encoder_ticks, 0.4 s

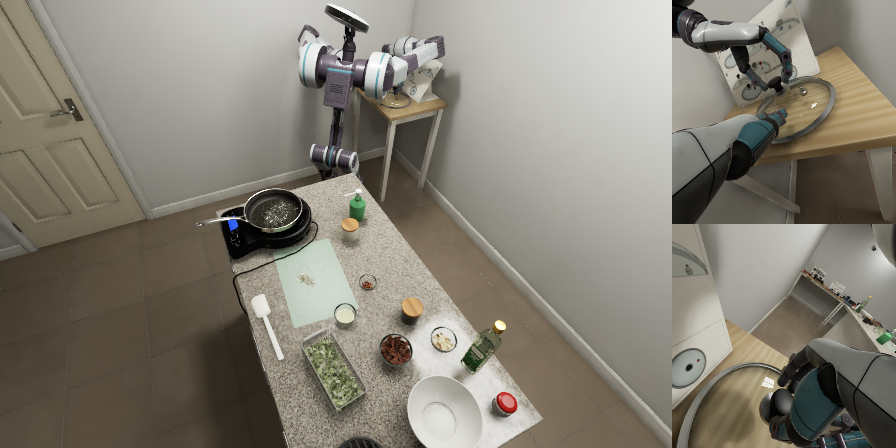R joints 119 31 -114 88 105 -106 -167, 678 -199 943, -1 0 -100, -75 -67 1, 47, tips 21 24 153, 34 91 155, 9 91 154. L joints 114 27 -122 129 27 -68 102, 528 -58 860, 3 -2 -100, -93 37 -4, 34, tips 72 -128 91, 38 -177 120, 5 -187 129. Torso joints 479. Base. Camera -1805 -561 2128, 65 21 -73, 32 -95 1
3401,2397,754,3052,3241,843,150,47,21,24,153,34,91,155,9,91,154,3343,2350,662,3513,2354,1276,3211,34,72,-128,91,38,-177,120,5,-187,129,479,0,0,2048

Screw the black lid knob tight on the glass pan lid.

3402,2395,752,3051,3240,842,153,39,21,28,153,34,86,155,9,87,154,3348,2344,661,3503,2384,1289,3196,33,72,-128,91,39,-173,124,7,-191,122,479,0,0,2048
